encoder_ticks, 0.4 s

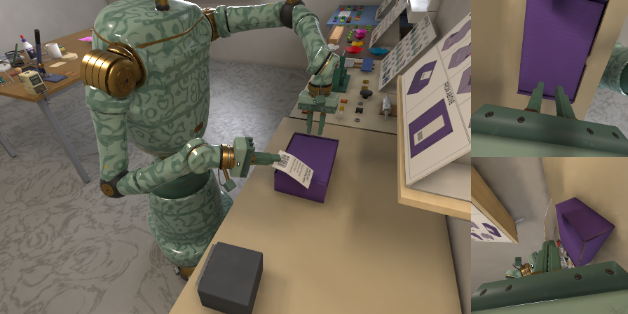R joints 2 18 -9 132 48 -49 95, 497 -138 885, 82 52 -22, -25 -1 -97, 0. L joints 110 19 -110 83 123 -80 -6, 561 66 868, 4 -9 -100, -100 1 -4, 24. Torso joints 243. Base. Camera 668 -688 1360, -37 69 -63, 90 42 -7
2071,2250,1948,3549,2591,1493,3125,0,3299,2262,794,2998,3452,1133,1979,24,243,0,0,2048

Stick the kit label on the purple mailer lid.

2095,2060,1834,3514,2405,1437,3132,0,3299,2261,794,2998,3452,1134,1979,24,243,0,0,2048
